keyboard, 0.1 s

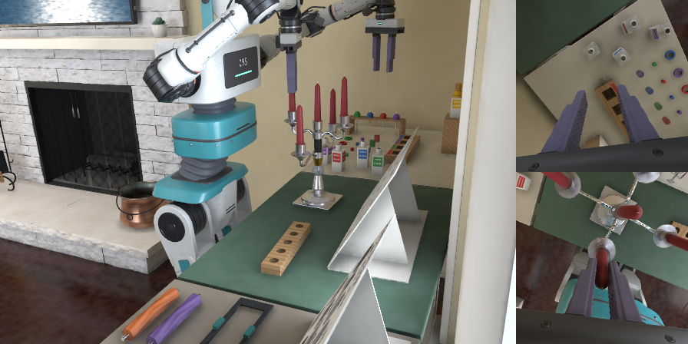R 93 280 1533, 0 100 0, -20 0 -98, 17. L 425 268 1769, 0 100 0, -64 0 77, 44. Base. Camera 1426, -2 34 94, 100 5 0

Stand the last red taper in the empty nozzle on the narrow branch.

R> z15
